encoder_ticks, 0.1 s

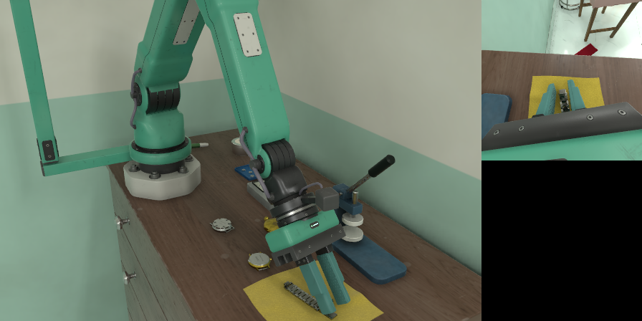R joints -9 33 119 -13 171, 528 82 31, 64 10 -76, 27 -96 10, 24. Camera 912 -258 465, -82 41 -40, 45 89 0
1948,2428,3405,1902,3997,24

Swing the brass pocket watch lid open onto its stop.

1939,2443,3272,2191,3998,24
